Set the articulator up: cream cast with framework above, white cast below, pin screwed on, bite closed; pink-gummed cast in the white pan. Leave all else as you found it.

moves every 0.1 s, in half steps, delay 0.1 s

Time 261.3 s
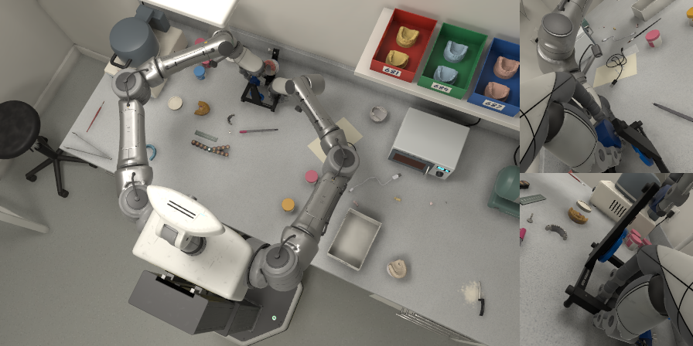C571 R472889453483598507411482543007t517538634i526561636m507563635r488564632e526827358 L454855455500600500410500543017t515471634i516424635m507452568r489454560e361797420

Rt506544475 L501494494t504456479
Rt506544475r501490496 Lt504457479
R502490498t506544475 L501490494t504457480
R502478498t506544475 L501478494t504457480
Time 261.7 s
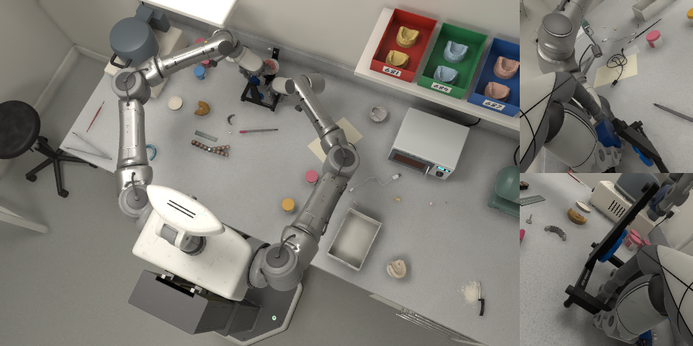C571 R472889453483598507411481543007t517538634i526561636m507563635r489564632e526826358 L454855455500600500410500543017t515471634i516423635m507452568r489454560e361796420

R501464494t506544475 L502466489t504457480
R505456479t506544475 L504456475t504457480
R506456461t506544475 L505456457500502500500t504456480
R511464440502502500500t506544475e559478466 L508466436t503457479
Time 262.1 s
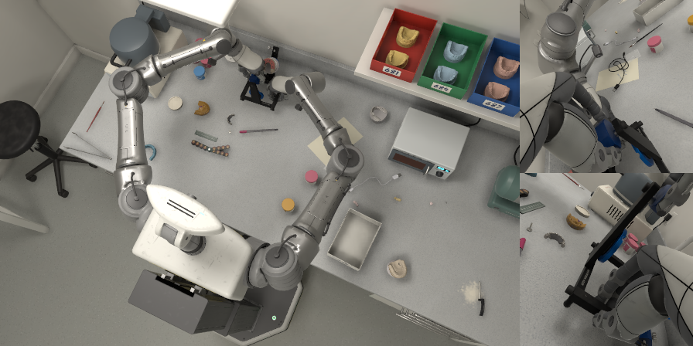C571 R473883451483598507412482543007t517538634i526561636m507563635r489564632e529824357 L454849453500600500410500543017t515471634i516424635m507452568r489454560e360794419

R512478425t506544475e566482455 L512478423500504500500t503457479
R513488419500502502500t506544475e565490447 L513488419t503457479
R511494419500502502500t506544475e557492450 L513492419t503457480
R511494419500502502500t506544475 L511494419500502500500t503457480
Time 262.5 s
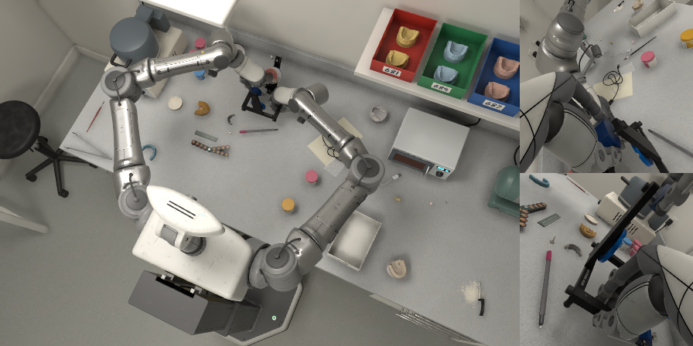C571 R475880436483598508412482544007t517538634i526561636m507563635r489564632e543820347 L457846438500600500410500544017t515470634i516423635m507452568r489454560e355790418

R511494419t506544475 L511496419t503457480e498490498
R511494419500502500500t506544475 L511496417500504500500t503457479i509548476e500486498
R511496419502504500500t506544475 L511494417t503457479e504488499
R511494419t506544475 L510494420t502457479e506488499
